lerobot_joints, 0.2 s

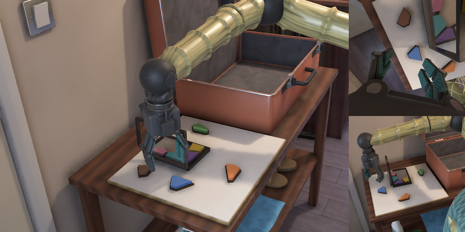R joints 106 14 78 88 106 83 -59, 757 121 115, 0 -1 -100, -77 -63 0, 74. Torso joints 439. Camera 407 978 748, 30 -82 -48, -95 -31 -7
{"j1.pos": 105.8, "j2.pos": 14.3, "j3.pos": 77.7, "j4.pos": 87.6, "j5.pos": 105.6, "j6.pos": 83.0, "j7.pos": -58.6, "grip.pos": 66, "t1.pos": 439.2}

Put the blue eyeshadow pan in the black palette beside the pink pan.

{"j1.pos": 105.5, "j2.pos": 15.6, "j3.pos": 75.4, "j4.pos": 92.0, "j5.pos": 104.4, "j6.pos": 79.3, "j7.pos": -42.8, "grip.pos": 66, "t1.pos": 439.2}
